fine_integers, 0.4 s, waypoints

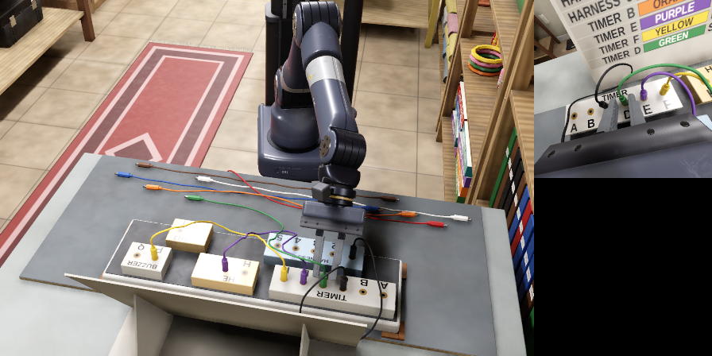R 765 11 216, 69 -16 -70, -22 -98 1, 20. Base. Camera 1468 -109 1022, -77 2 -64, 2 100 1
76494,1094,21600,28041,-3022,11657,2014,0,0,0

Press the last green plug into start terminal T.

72975,1720,26181,28066,-2978,11549,1944,2,0,-1
